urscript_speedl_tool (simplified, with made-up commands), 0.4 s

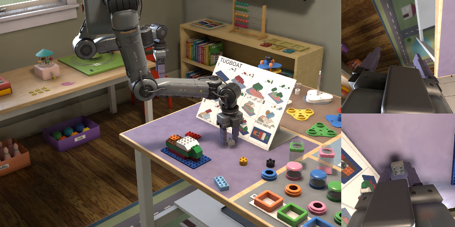R 207 932 1658, 0 100 0, -90 0 -44, 45. L -79 813 2152, 0 100 0, 17 0 -99, 94. Base. Camera 952, -2 44 90, 100 3 0

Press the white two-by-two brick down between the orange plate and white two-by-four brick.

right: speedl(in_tool([0.000, 0.000, 0.002, 0.00, 0.00, 0.00]), a=5)
right: rq_move(242)
left: speedl(in_tool([0.000, 0.000, 0.000, 0.00, 0.00, 0.00]), a=5)
left: rq_move(0)
set_base([0.000, 0.000, 0.000])
